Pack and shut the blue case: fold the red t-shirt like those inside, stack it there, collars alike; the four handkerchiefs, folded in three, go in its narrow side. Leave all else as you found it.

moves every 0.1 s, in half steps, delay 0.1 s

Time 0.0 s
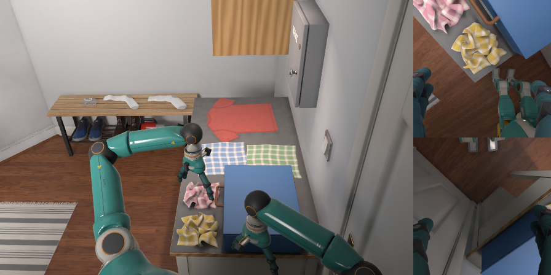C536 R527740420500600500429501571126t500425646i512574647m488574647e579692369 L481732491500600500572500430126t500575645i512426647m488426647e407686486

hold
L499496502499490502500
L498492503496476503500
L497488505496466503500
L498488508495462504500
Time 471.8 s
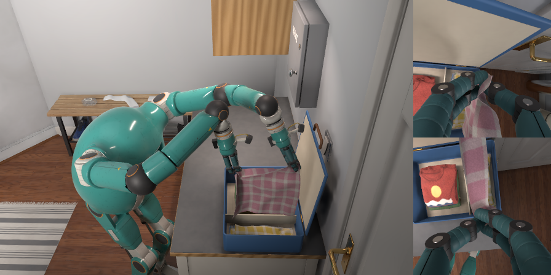C536 R515706484524597500487503401000t500496645i512498646m488504648e444683449 L565708484542586471495471405000t500505645i512500647m488495647e509681564

hold
hold
hold
hold
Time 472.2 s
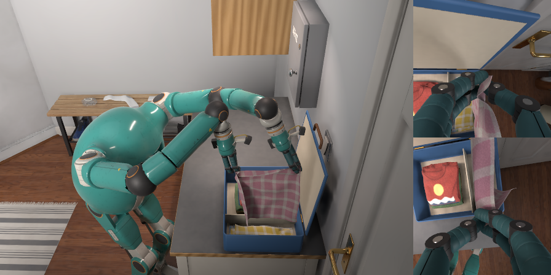C536 R514706484523597502486505401000t500496645i512498646m488504648e444683449 L565707481543586474488477403000t500505645i512500647m488495647e505681558

hold
hold
R500500500
hold
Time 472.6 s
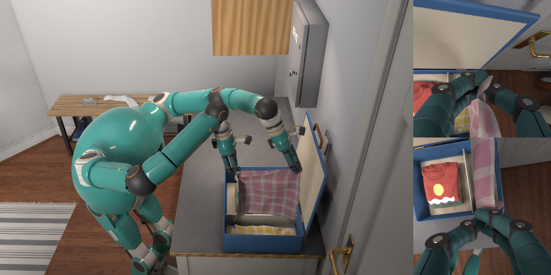C536 R514706484523597502486505401000t500496645i512498646m488504648e444683449 L565707481543586474488477403000t500505645i512500647m488495647e505681558

hold
hold
hold
hold
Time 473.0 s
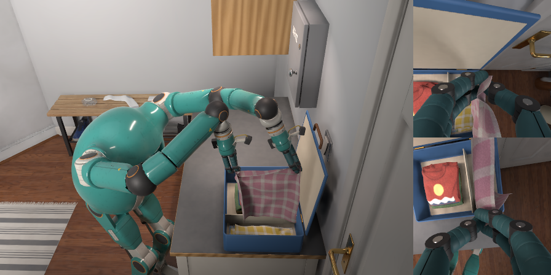C536 R514706484523597502486505401000t500496645i512498646m488504648e444683449 L565708481543586474489477403000t500505645i512500647m488495647e505681558

hold
hold
hold
hold
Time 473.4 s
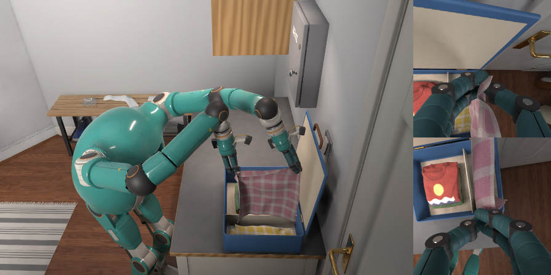C536 R514706484523597502486505401000t500496645i512498646m488504648e444683449 L565708481543586474489477403000t500505645i512500647m488495647e505681558

hold
hold
hold
hold
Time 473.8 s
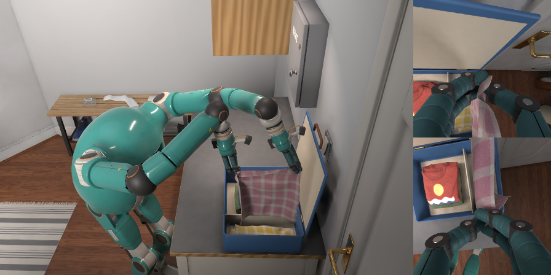C536 R514706484523597502486505401000t500496645i512498646m488504648e444683449 L565708481543586474489477403000t500505645i512500647m488495647e505681558

hold
hold
hold
hold
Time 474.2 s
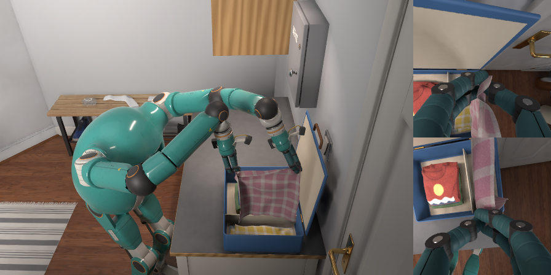C536 R514706484523597502486505401000t500496645i512498646m488504648e444683449 L565708481543586474489477403000t500505645i512500647m488495647e505681558

hold
hold
hold
hold
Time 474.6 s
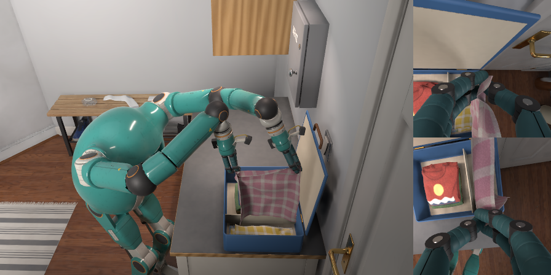C536 R514706484523597502486505401000t500496645i512498646m488504648e444683449 L565708481543586474489477403000t500505645i512500647m488495647e505681558

hold
hold
R499512502 L503502504
R499524506501500503500 L502504508
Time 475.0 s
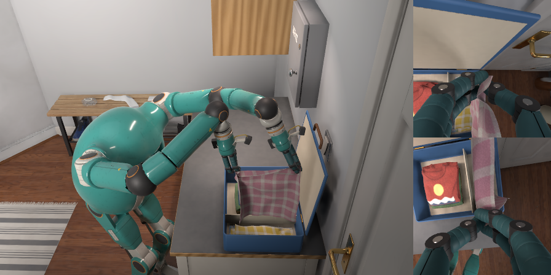C536 R514706484523597502486505401000t500496645i512498646m488504648e444683449 L565708481543586474489477403000t500505645i512500647m488495647e505681558

R501530507 L504504509
R500530509501500503500 L504504509
R498530508 L502504508
R498530508501500503500 L502504508
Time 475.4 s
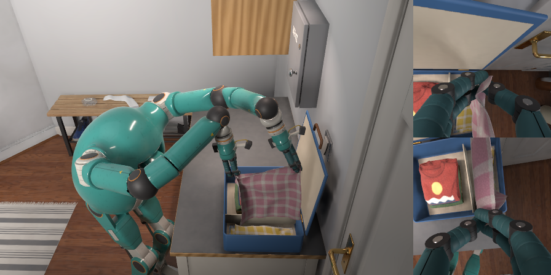C536 R514713486521598502486505401000t500496645i512498646m488504648e445686448 L566709483543586474488477403000t500505645i512500647m488495647e507681561

R500530509e503504499 L504504509
R498528508500500504500e499506497 L504504509
R497516505
hold
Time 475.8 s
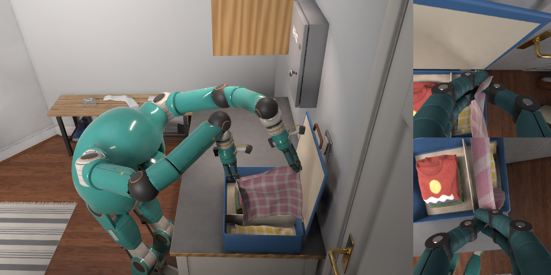C536 R514718488519598502486505401000t500496645i512499646m488504648e445688448 L566709485543586474488477403000t500505645i512500647m488495647e509682564

hold
hold
hold
R500500500500500500500
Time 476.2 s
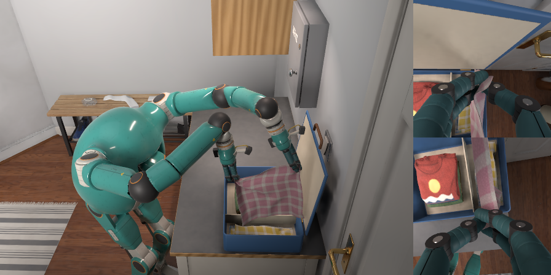C536 R514719488519598502486505401000t500497645i512499646m488505648e446689447 L566709485543586474488477403000t500505645i512500647m488495647e509682564

hold
hold
hold
hold
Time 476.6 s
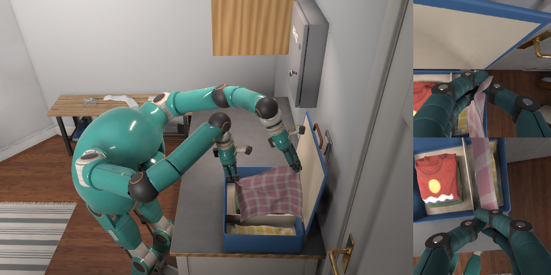C536 R514719488520598502486505401000t500497645i512499646m488505648e446689447 L566709485543586474488477403000t500505645i512500647m488495647e509682564

hold
hold
hold
hold
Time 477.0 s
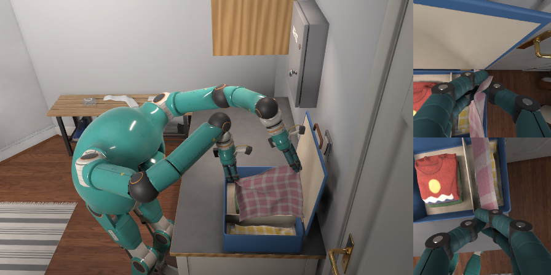C536 R514719488520598502486505401000t500497645i512499646m488505648e446689447 L566709485543586474488477403000t500505645i512500647m488495647e509682564

hold
hold
hold
hold
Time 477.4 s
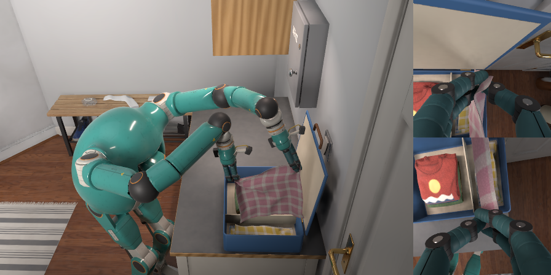C536 R514719488520598502486505401000t500497645i512499646m488505648e446689447 L566709485543586474488477403000t500505645i512500647m488495647e509682564

hold
hold
hold
hold
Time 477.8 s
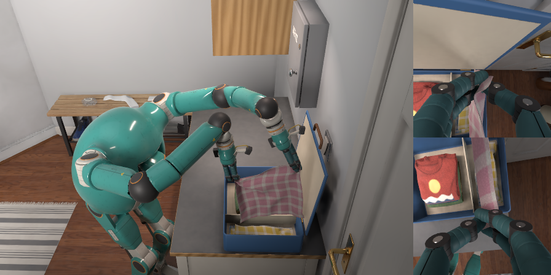C536 R514719488519598502486505401000t500497645i512499646m488505648e446689447 L566709485543586474488477403000t500505645i512500647m488495647e509682564

R494500506 L498502508494500499500
R490500513 L492504514488502500500
R489500517501500503500 L491506520485504503500
R488500518 L489506519485504503500
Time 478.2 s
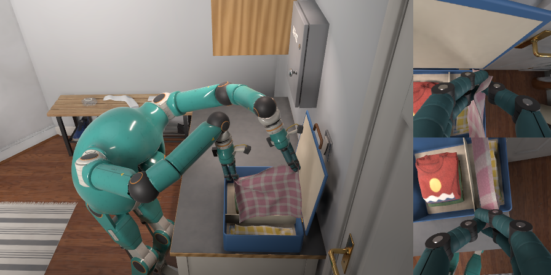C536 R513719490519598502486505401000t500497645i512499646m488505648e446689447 L565710486543585469487472405000t500505645i512500647m488495647e512682570

R489502517 L489506519485504503500e521502562
R490502515499500502500 L489504519486504501500
R492500510 L493502512490502501500
hold
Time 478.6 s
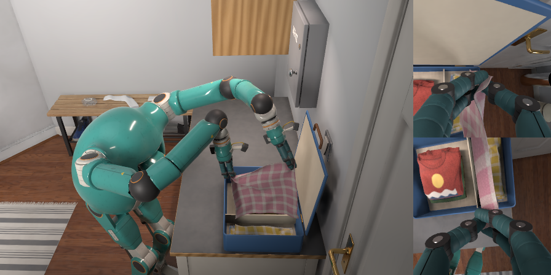C536 R511719493518598502486505401000t500497645i512499646m488505648e446688448 L563711490541581459485461409000t500505645i512500647m488495647e517683582

hold
hold
hold
hold
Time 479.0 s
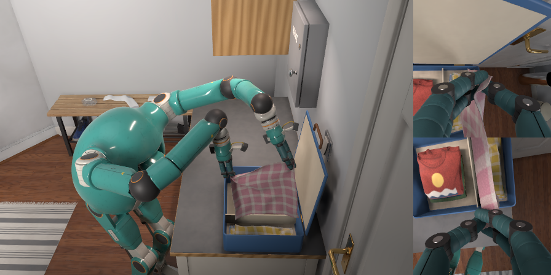C536 R511719493518598502486505401000t500497645i512499646m488505648e446688448 L562711490540581458485461409000t500505645i512500647m488495647e517683584

hold
hold
hold
hold
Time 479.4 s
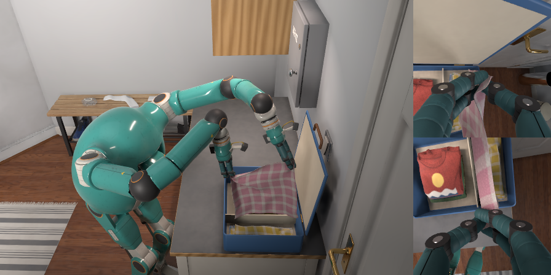C536 R511719493518598502486505401000t500497645i512499646m488505648e446688448 L562711490540581458485461409000t500505645i512500647m488495647e517683584

hold
hold
hold
hold
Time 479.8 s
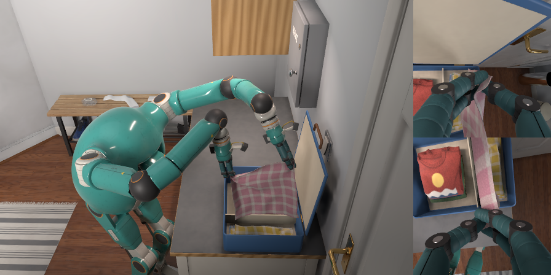C536 R511719493518598502486505401000t500497645i512499646m488505648e446688448 L562711490540581458485461409000t500505645i512500647m488495647e517683584

R500514504 L500514504502500501500
R498526508501500503500 L500528509503500499500
R497532510 L500536512503500499500
R499530511 L499532511503498499500
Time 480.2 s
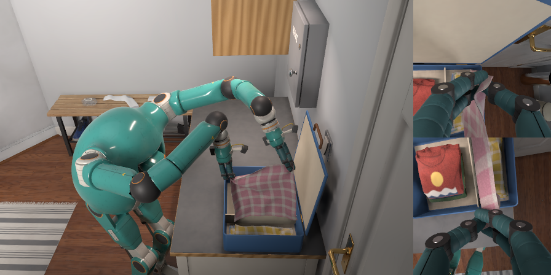C536 R511723494517599502485505401000t500497645i512499646m488505648e447690448 L562715491540582459485462409000t500505645i512499647m488495647e518684585

R496530511 L499532511504498500500
R496530511501500503500 L500532509
R499532511 L500534509503500499500
R499530511 L501534510503500499500
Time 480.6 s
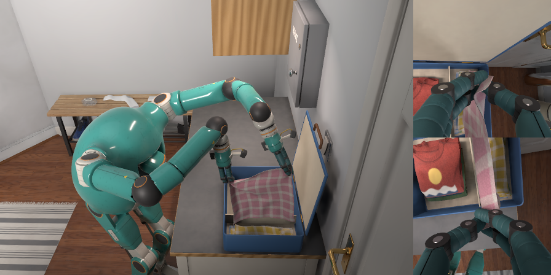C536 R510729496516599502485505401000t500497645i512499646m488505648e447693448 L562722493541583461486464408000t500505645i512499647m488495647e520687587

R499530511 L500532512504498500500
R497530510501500503500 L499532511
R497530510 L500534509
R498530508 L501534507503500499500
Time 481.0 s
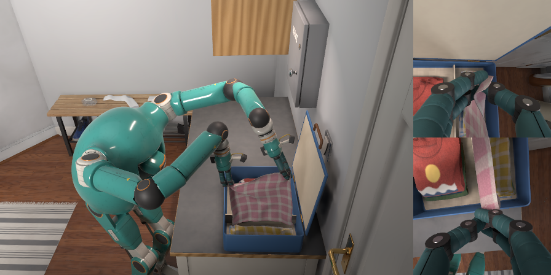C536 R510736498515599503485505401000t500497645i512499646m488505648e449696448 L562729496541584463487466407000t500505645i512499647m488495647e521689590

R498524499 L500526500504500500500
R499518490 L500518488504498500500
R498514483 L498514483504498500500
R498514483 L500514484504500500500
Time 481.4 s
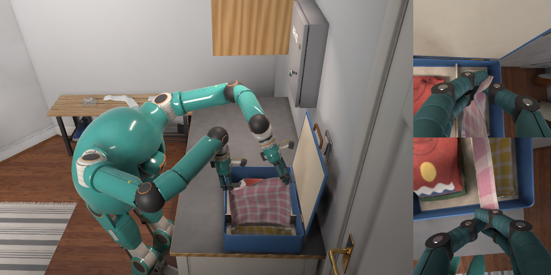C536 R510741498515599503485505401000t500497645i512499646m488505648e449699447 L561734495541585466487469406000t500505645i512499647m488495647e521691589

R499508490 L500508491503500499500
R499504497
hold
hold
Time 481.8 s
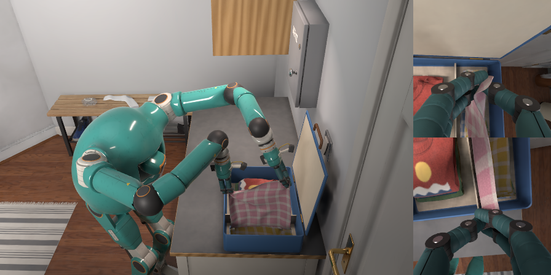C536 R509742496515599503485505401000t500497645i512499646m488505648e448700445 L561735493541585468487470405000t500505645i512499647m488495647e521692586

L501500498
hold
hold
hold
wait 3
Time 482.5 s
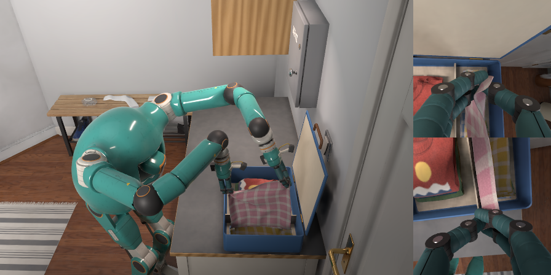C536 R509742496515599503485505401000t500497645i512499646m488505648e448700445 L561735493541585467487470405000t500505645i512499647m488495647e521692586

hold
hold
hold
hold
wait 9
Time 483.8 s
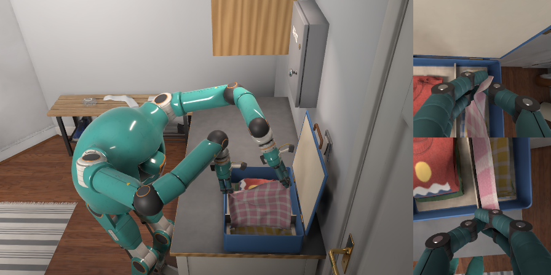C536 R509742496515599503485505401000t500497645i512499646m488505648e448700445 L561735493541585467487470405000t500505645i512499647m488495647e521692586

hold
hold
hold
hold
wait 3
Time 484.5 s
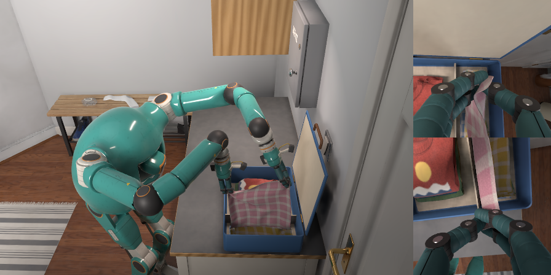C536 R509742496515599503485505401000t500497645i512499646m488505648e448700445 L561735493541585467487470405000t500505645i512499647m488495647e521692586

hold
hold
hold
hold
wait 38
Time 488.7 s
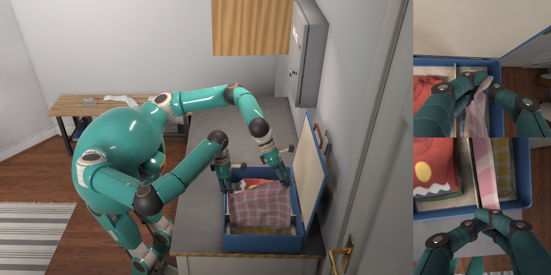C536 R509742496514599503485505401000t500497645i512499646m488505648e448700445 L561735493541585467487470405000t500505645i512499647m488495647e521692586

hold
hold
hold
hold
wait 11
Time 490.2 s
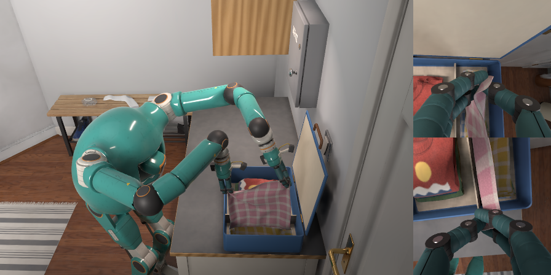C536 R509742496514599503485505401000t500497645i512499646m488505648e448700445 L561735493541585467487470405000t500505645i512499647m488495647e521692586

hold
hold
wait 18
R499502490 L501502489502500501500
R500504479 L500504479
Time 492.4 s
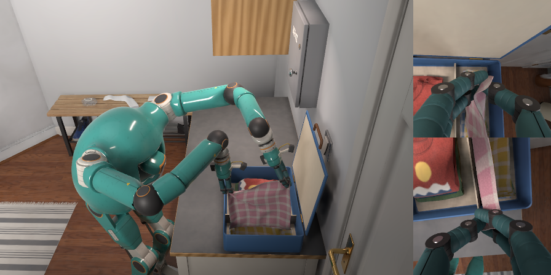C536 R509742496514599503485505401000t500497645i512499646m488505648e448700445 L561735493541585468487470405000t500505645i512499647m488495647e521692586

R498506474 L498506474503498499500
R498506474 L498504474504498497500
R498506474 L500504475503500499500
R499506477 L500504475503500499500
